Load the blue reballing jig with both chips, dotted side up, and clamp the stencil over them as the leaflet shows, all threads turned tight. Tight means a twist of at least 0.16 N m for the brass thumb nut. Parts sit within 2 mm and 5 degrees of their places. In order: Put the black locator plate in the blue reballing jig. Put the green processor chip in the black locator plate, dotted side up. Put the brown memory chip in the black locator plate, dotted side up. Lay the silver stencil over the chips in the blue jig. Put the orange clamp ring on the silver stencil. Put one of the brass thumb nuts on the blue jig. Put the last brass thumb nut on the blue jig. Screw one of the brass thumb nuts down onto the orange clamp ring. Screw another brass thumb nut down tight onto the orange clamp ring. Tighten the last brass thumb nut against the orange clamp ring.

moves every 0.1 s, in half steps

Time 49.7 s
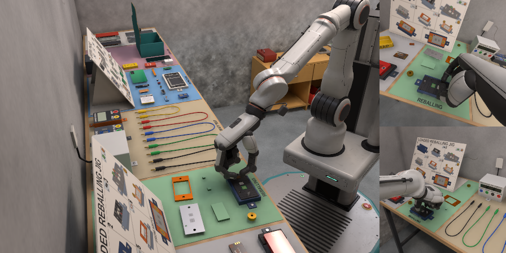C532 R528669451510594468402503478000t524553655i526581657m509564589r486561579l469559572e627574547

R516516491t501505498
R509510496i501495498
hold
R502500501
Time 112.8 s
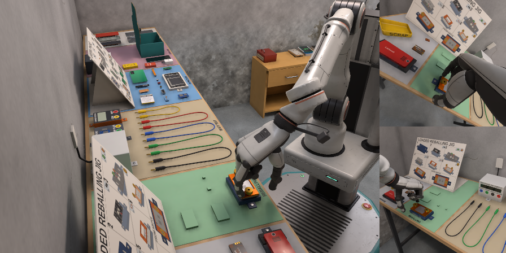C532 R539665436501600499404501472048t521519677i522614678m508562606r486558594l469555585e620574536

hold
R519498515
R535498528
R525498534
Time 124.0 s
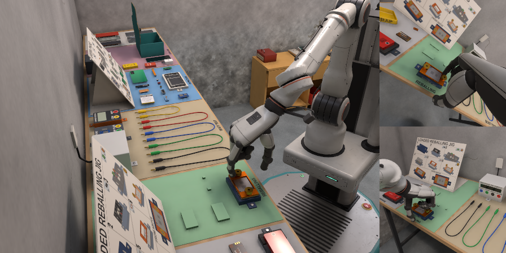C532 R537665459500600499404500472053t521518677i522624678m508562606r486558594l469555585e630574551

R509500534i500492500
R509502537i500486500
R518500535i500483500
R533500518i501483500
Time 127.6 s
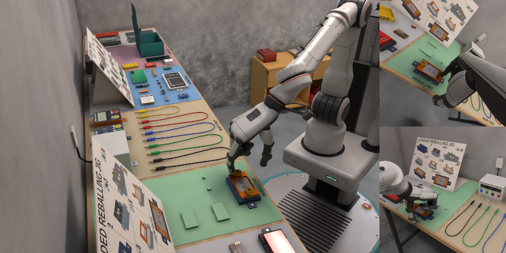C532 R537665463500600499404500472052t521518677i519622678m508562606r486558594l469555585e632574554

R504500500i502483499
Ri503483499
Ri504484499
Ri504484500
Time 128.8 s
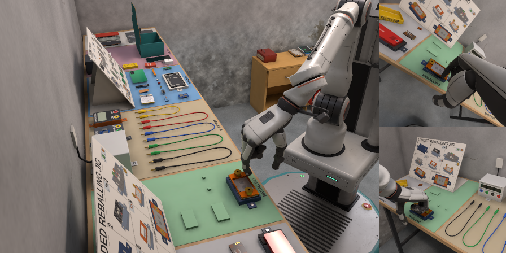C532 R545665457500600500404500472046t521518677i522610678m508562606r486558594l469555585e633575556

R453500452
R444500481i499502500
R449500514
R473498533
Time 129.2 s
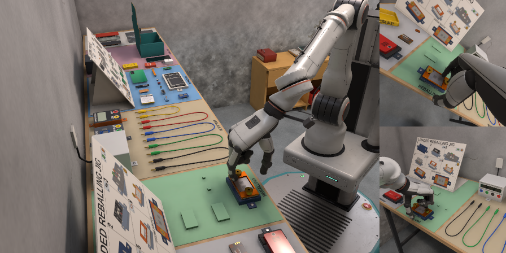C532 R535666454501600500404501472047t521518677i522612678m508562606r486558594l469555585e626574547

R508496536
R525498534i500503500
R518500535
R511502538i499492500
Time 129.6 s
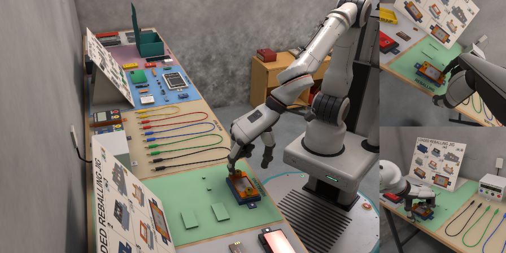C532 R537665461500600499404499471054t521518677i522626678m508562606r486558594l469555585e631574553

R519504533i499486500
R533502518i500483500
R547502501i502481500
R543504475i503480500
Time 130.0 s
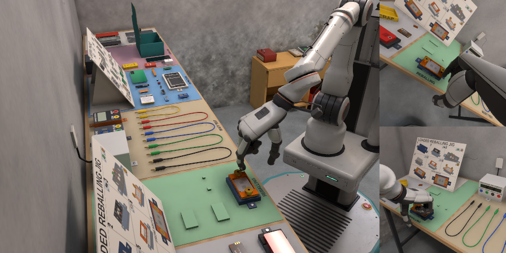C532 R545665464500600499404499472046t521518677i521610678m508562606r486558594l469555585e635575558

R513502446i501496500
R482500438i500505500
R454500450i500507500
R444500481
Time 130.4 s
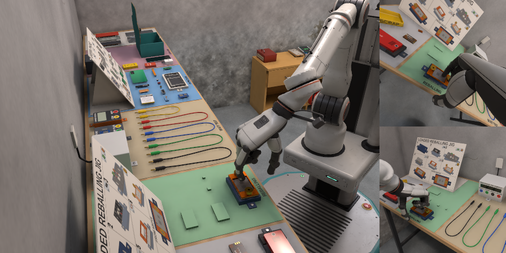C532 R539666453501600500404501472047t522519677i521613678m508562606r486558594l469555585e628574549

R449498514i500502500
R473498533
R510498535
R527498535
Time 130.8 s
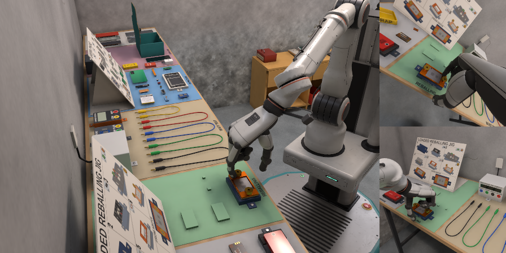C532 R536665458501600499404500472050t521518677i522618678m508562606r486558594l469555585e629574549

R518498535
R512500536i499492500
R519504533i498487500
R523506529i499483501
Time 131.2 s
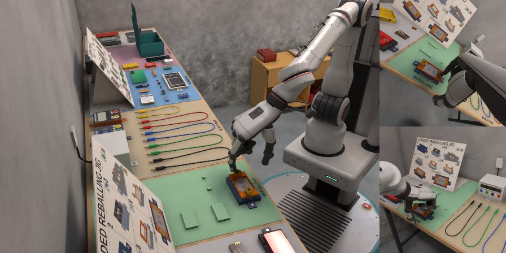C532 R539664464499600498404499472052t521518677i520622677m508562606r486558594l469555585e634575555

R519508528i501483501
R509502521i502488500
R498486508i501500500
R490478497i500505500
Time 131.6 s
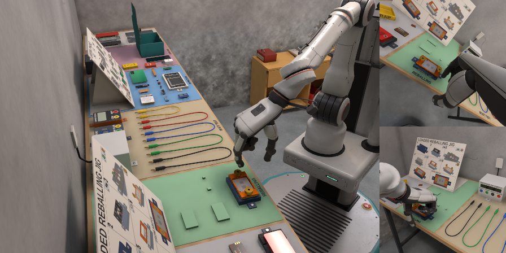C532 R540663468500600499404500472046t521518677i522609678m508562605r486558594l469555585e637575559

R483478489i500506500
R479482484
R474488481i500502500
R477492483
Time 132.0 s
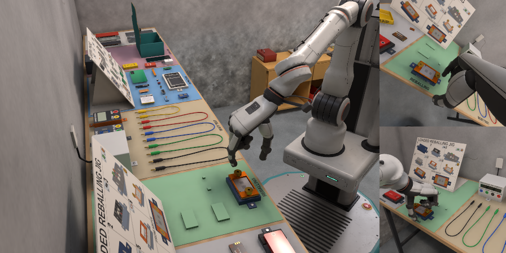C532 R536660464501600500404501472048t521519677i522614678m508562606r486558594l469555585e633575554

hold
R498498499
hold
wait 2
Ri500501500
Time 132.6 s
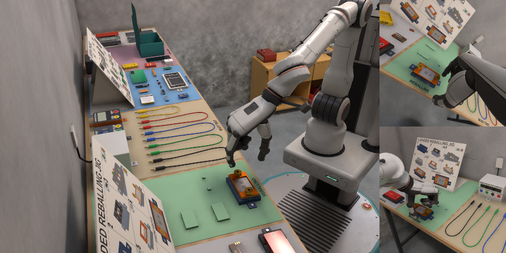C532 R535660463501600500404500472048t521518677i522614678m508562606r486558594l469555585e632574553

Rt500493501i502509501m500501513
Rt500481501i506517502m499512541
Rt500476501i508527500m499550565
Rt500476498i509524497m501581554
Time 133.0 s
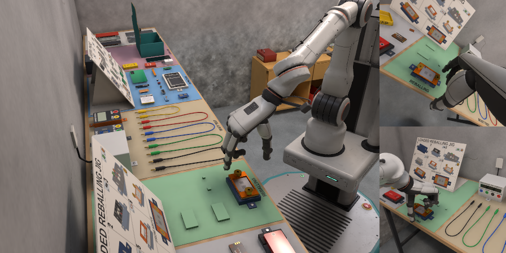C532 R535660463500600500404500472098t521496678i529639680m507591665r486558594l469555585e632574553

Rt500484497i506513498m502571527
Ri504505499
Rm501513500
Rm500504500
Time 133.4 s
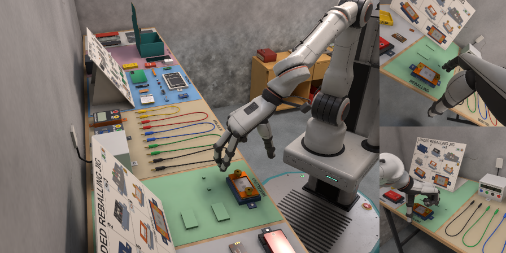C532 R535660463500600500404500472136t521485675i534647678m509648678r486558594l469555585e632574553

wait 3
Rt500503501i500499500
Rt500511502i500494501m500494500
Rt500516501i500489500m500489500
Rm500488500
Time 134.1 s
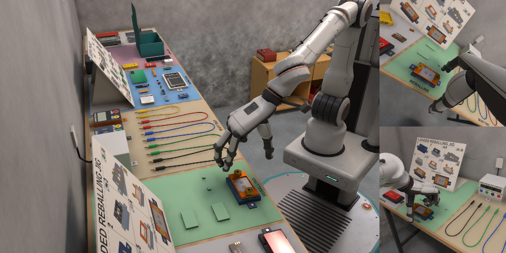C532 R535660463500600500404500472124t521495677i534638680m509643678r486558594l469555585e632574553

R498500499500498500500t500509500m500488500
R498500499500496500500t500510500i500495499m500488500
R498498499500496500500t500513500i500489500m500488500
R497498501500496500500t500511500i500488500m500488500
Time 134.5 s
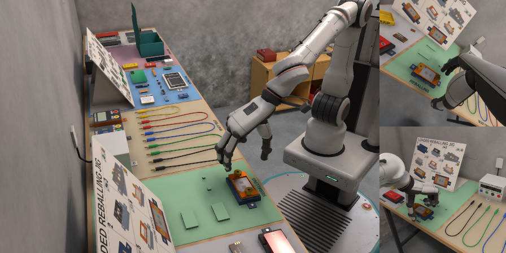C532 R535660463500600500405500470097t521509677i534629678m509627678r486558594l469555585e632574553

R497498501500496500500t500510500i500489500m500488500
R498500499500496500500t500509500i500488500m500488500
R496500498499494502500t500509500i500488500m500488500
R496500498499494502500t500509500i500488500m500488500
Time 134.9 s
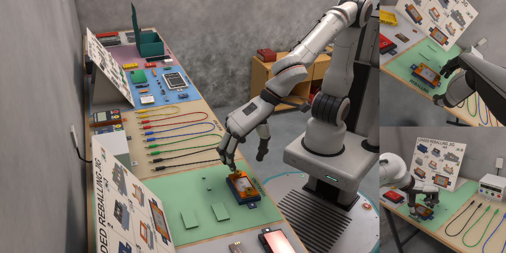C532 R534660462500600500406500466070t521521677i534613678m509611678r486558594l469555585e632574553

R496498498500494500500t500509500i500488500m500488500
R496498498500494500500t500509500i500488500m500488500
R496498498500492500500t500510500i500488500m500487500
R496500498499492502500t500510500i500488500m500494500
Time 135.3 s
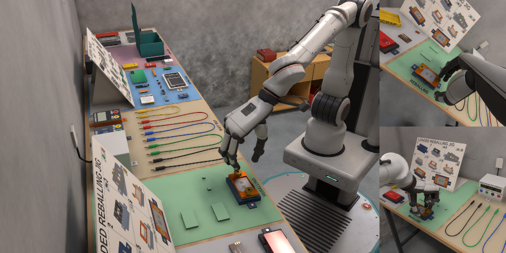C532 R533660462500600500408500461043t521533677i534598678m509596678r486558594l469555585e632574552

R495500497497492501500t500511500i500494500m500494500
R496500498498492499500t500504500i500495500
R496500498500492500500t500504500
R495500497500492500500t500504499i500496499m500497499r500500499l501500499
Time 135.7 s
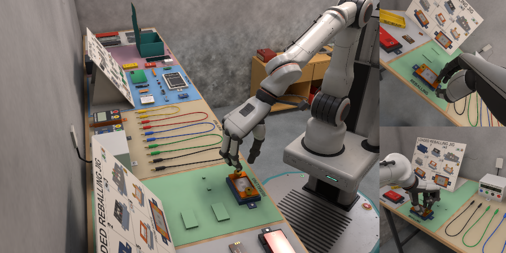C532 R532660461500600500410500456027t521541677i534590678m509590678r486558594l469555585e632574552

R495500497499492502500t500502500i500499500m500499500r500499500l501500500
R495500497499492502500i500501500
R496502498500492500500m500501500r500500501
R496502498500492500500
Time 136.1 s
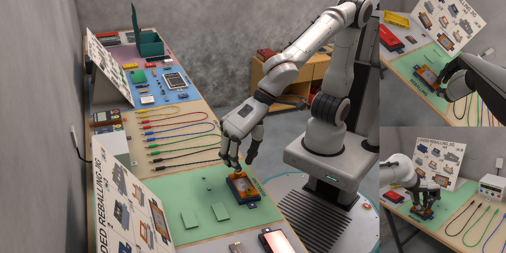C532 R531660460499600500413499450025t521543677i534589678m509589678r486557594l470555585e631574551

R496500498498494499500
R496500498497494501500
R496502498499492502500
R496504498500492500500
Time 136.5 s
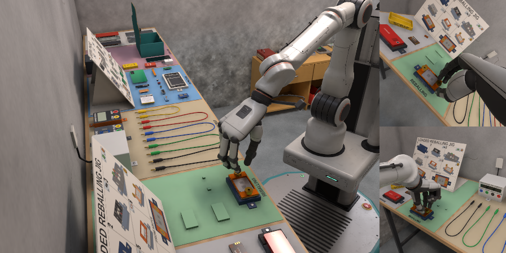C532 R530661459499600499416499445025t521543677i534590678m509589678r486557594l470555585e630574550

R495502497500492500500
R496502498500494500500
R498504499500494500500
R496504498499494502500
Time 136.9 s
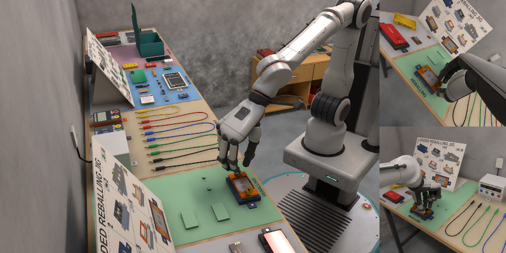C532 R529662459499600499419499441025t521543677i534590678m509589678r486557594l470555585e629574549

R496504498497494501500
R498504499498494499500
R497504501500496500500
R497502501500496500500
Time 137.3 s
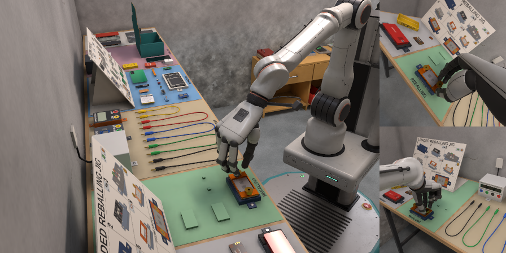C532 R529663458499600499422498438025t521543677i534590678m509589678r486557594l470555585e629574548

R498502499
R498502499500498500500
R500502500
R500502500500498500500
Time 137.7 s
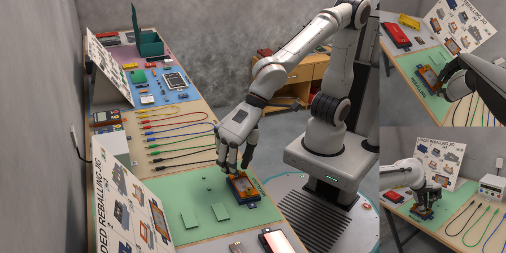C532 R528664458499600499423498436025t521543677i534590678m509589678r486557594l470555585e628574548

hold
R499504502
R499506502
hold
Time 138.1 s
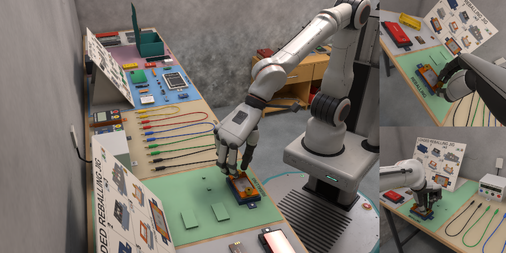C532 R528665458499600499424499436025t521543677i534590678m509589678r486557594l470555585e628574547

R502500501
hold
hold
R499502502
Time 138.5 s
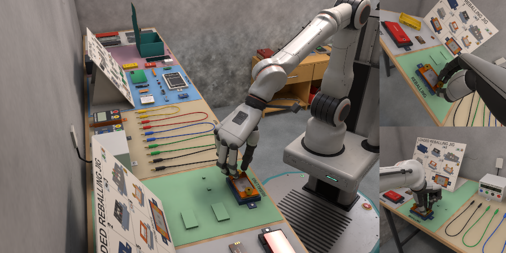C532 R528665458499600499424498436025t521543677i534590678m509589678r486557594l470555585e628574547

R499506502
R500506500
R502502501
hold
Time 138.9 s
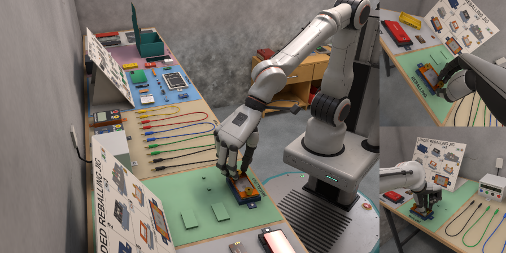C532 R528666458499600499424499436025t521543677i534590678m509589678r486557594l470555585e627574547

hold
R500500500t500504500i500497500m500497500
Rt500507500i500495500m500495500
Rt500502500i500495500
Ri500495500m501500500
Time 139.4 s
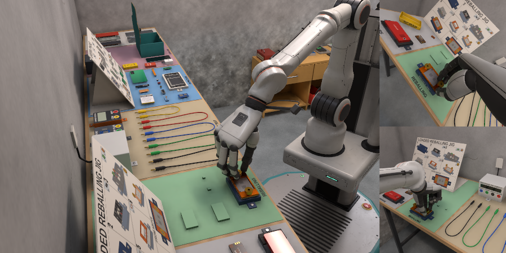C532 R528666458499600499424498436021t521544678i534586678m509587678r486557594l470555585e627574547

Rt501509498i499497499m500497499r500500499
Rt502521494i499493497m499493497r500500496l500501497
Rt503532490i498488496m499487495l501500496
Rt504535488i498486495m499486494r500500496l501501496
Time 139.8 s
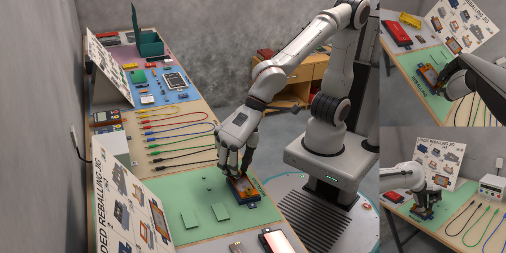C532 R528666458499600499424499436019t521545678i534584678m509586678r486557591l470556582e627574547

Rr500500496l501501496
Ri497487495r500500496
Rr500501496l500501497
Rt504534487r500501496l500501497
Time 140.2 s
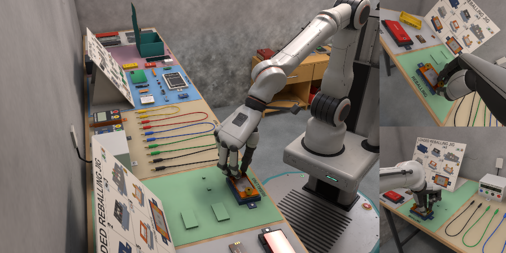C532 R528666458499600500424499436018t521545678i534584678m508586678r486557587l470557578e627574547

hold
Rr500501496l500501497
hold
Rt503526492i498490497m500490496
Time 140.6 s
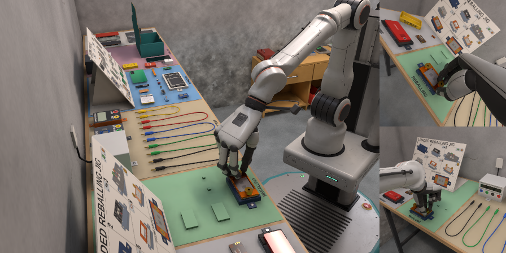C532 R529666458499600500424499435018t521545678i534584678m508586678r486559582l469559574e627574547

R499498502t501509498i499497499m500496499r500500501l500500501
R499496502t500499500i500501500m500501500r500499502l500499502
R499494502t500499500i500501500
R499492502t500498500i500502500m500502500
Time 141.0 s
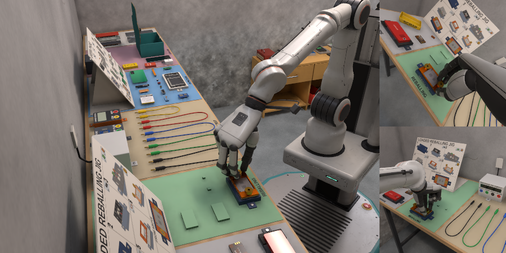C532 R528665458499600499424499436021t521544678i534586678m508587678r486558583l469558576e627574547

Rt500497500i500502500m500502500
R502496501t500496500i500503500m500503500
R502498501t500498499m500501500r500499503l501500502
Rt500501499r499500505l501498504
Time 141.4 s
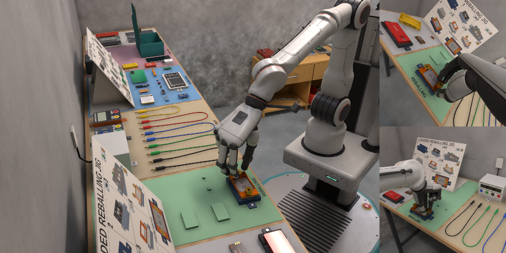C532 R528665458499600499423498436027t521541677i534589678m508589678r487557585l469557577e628574547

Rr499500505l501498504
R499502502t500502500r500500506l501498504
R499502502497498501500r500501504l501499503
R500504500r500500503
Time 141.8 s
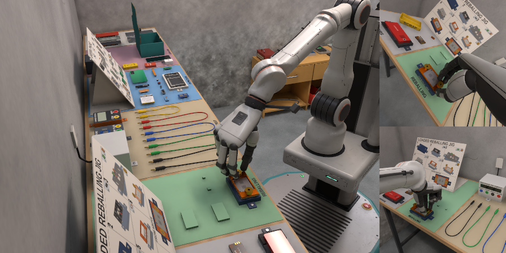C532 R528665458498600498424498435025t521543677i534589678m508589678r486557592l470555582e628574547

R502504501r500500502l500500502
Rt500501500r500500502l500500502
hold
hold
Rt500507500i499495500m501495500
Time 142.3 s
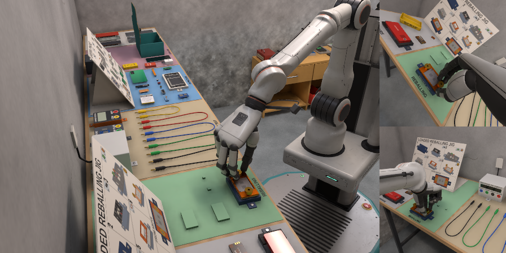C532 R528666458499600498424498435024t521543677i534589678m508589678r486557594l470555584e628574548

hold
Rt500502499i500495500m500495500
Rt501509497i500497499m500497498
Rt502521493i499493497m499492496r500500497l500501497
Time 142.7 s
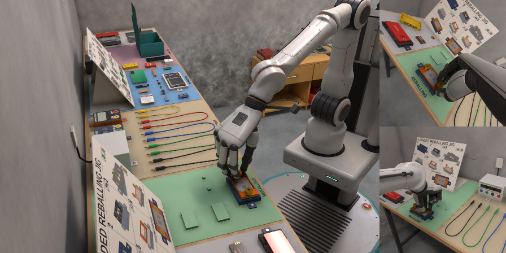C532 R528666458498600498424498435021t521543677i534585678m509586678r486557594l470555584e628574548

Rt503532490i497488495m499488494r500500496l501501496
Rt504535488i497486495m499486494r500500496
Rr500500496l501501496
Rr500500496
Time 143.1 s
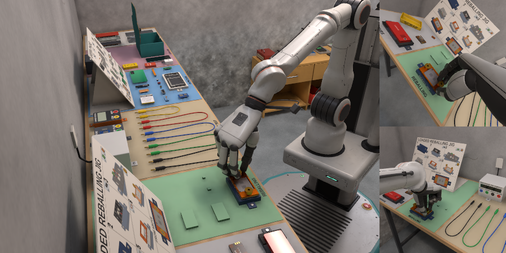C532 R528666458499600498424498435019t520545677i534584678m509585678r486557588l470557579e628574547

Rr500500496l500501497
Rr500501496l500501497
R500498500500500500500r500501496l500501497
Rr500501496l500501497
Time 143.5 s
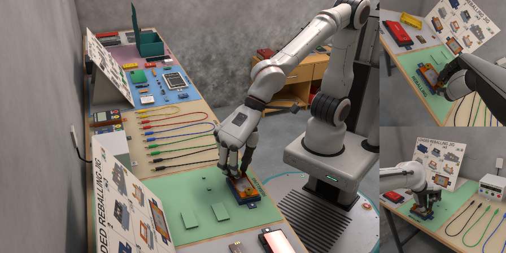C532 R528666458500600499424499435019t520545677i534584678m509585678r486558583l470558575e627574547

Rr499501497l500501497
Rr499501497l500501498
Rr499502498
Rl500501499
R497498501r500502499
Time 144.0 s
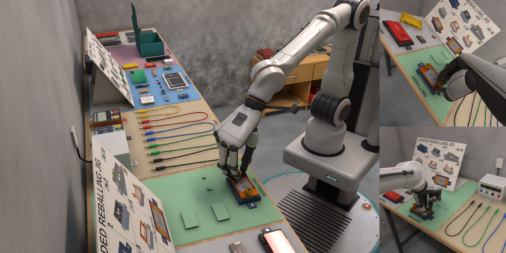C532 R528666458500600499424499435019t520545677i534584678m509585678r486560580l469560572e627574547

hold
hold
R500498500498502504500
hold
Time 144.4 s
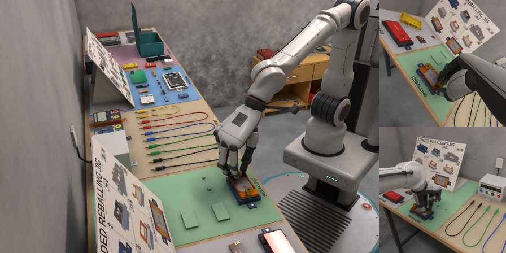C532 R528666458499600499424499435019t520545677i534584678m509585678r486561579l469560572e627574547

R500498500499500502500
hold
Rt502521494i499492498m500492497
R499496502t500504499i500499499m500499499
R499494502t500499500i500501500m500501500
R499492502t500499500i500502500m500502500
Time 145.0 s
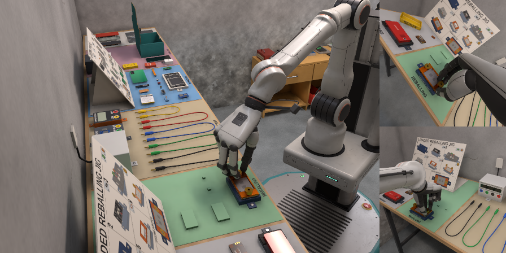C532 R528666458499600499424499435021t520544678i534585678m509586678r486561579l469560572e627574547

R500492500t500498500i500502500m500502500
Rt500496500i500503500m500503500
Rt500498499m500502500r500500504l501498505
Rt501500499i500502500r500498505l500498504
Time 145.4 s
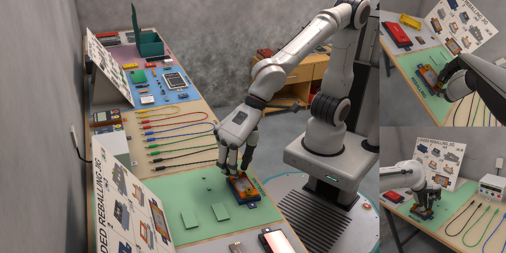C532 R528665458499600499424498435026t520541677i534588678m509589678r486561580l469559573e628574547

Rt501502499r500497510l500497508
Rl500500505
R501500503r500500505l500501504
R501502503r500500503l501500502
